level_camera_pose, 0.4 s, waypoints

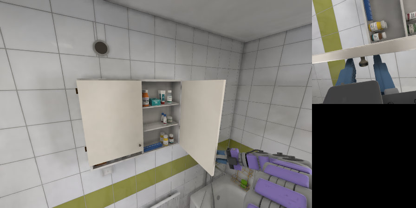R 352 434 554, -70 33 63, -14 -93 33, 34. Base. Camera 1132, 0 20 98, 100 0 0
R588609388430533563486407533034 B500500500

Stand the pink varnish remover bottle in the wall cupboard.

R589608387
